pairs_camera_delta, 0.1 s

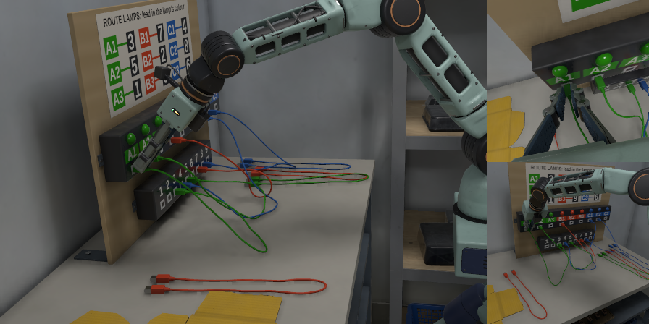R -201 -4 1167, -58 69 43, 27 -33 90, 14. Base. Camera 570, -7 -95 -32

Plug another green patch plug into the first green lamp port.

position x=-2 y=+0 z=+1 rotation rx=+0.1 ry=-0.2 rz=+0.4 grip=-14
